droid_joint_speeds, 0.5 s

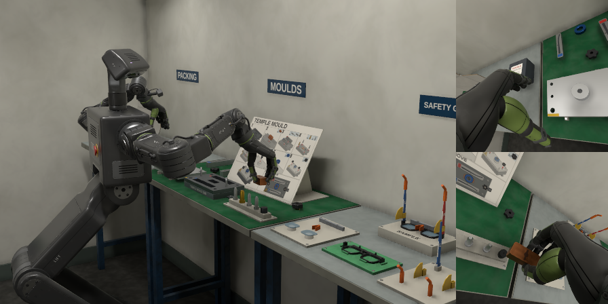R joints 15 90 1 127 75 -75 42, 400 -367 151, 0 -1 -100, 100 -6 0, 21, tips 14 28 124, 21 64 125, 4 64 126, -12 57 122, -28 60 109. L joints 134 102 -92 141 80 -110 64, 280 409 207, -1 0 -100, -84 -55 0, 96, tips 15 12 123, 21 -106 124, 4 -106 125, -13 -107 122, -28 -104 102. Torso joints 316. Base. Camera -385 -1927 600, 38 90 -20, 92 -39 -1

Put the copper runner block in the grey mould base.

[1.07, -0.10, -1.07, 0.02, -0.05, -0.05, 0.00, 0.94, 0.000, 0.000, 0.000, 0.000, 0.000, 0.000, 0.000, 0.000, 0.000, 0.000, 0.000, 0.000, 0.000, 0.000, 0.000, 0.07, 0.02, -0.09, 0.01, -0.03, 0.00, 0.00, 0.00, 0.000, 0.000, 0.000, 0.000, 0.000, 0.000, 0.000, 0.000, 0.000, 0.000, 0.000, 0.000, 0.000, 0.000, 0.000, 0.008, 0.000, 0.000, 0.000]
